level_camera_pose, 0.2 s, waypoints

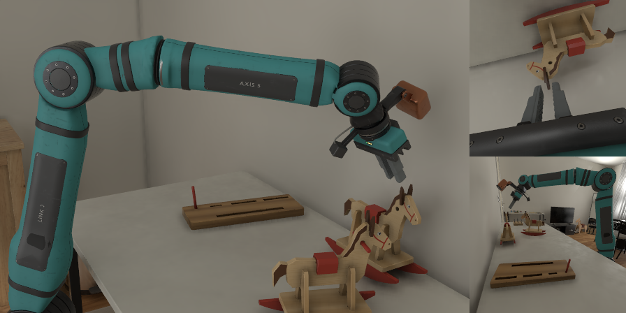R 331 390 1107, 47 84 26, -49 0 87, 17. Camera 1410, 0 30 95, 100 0 0
R583597527547584526451500587017

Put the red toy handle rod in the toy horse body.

R572593533547584528448500585028
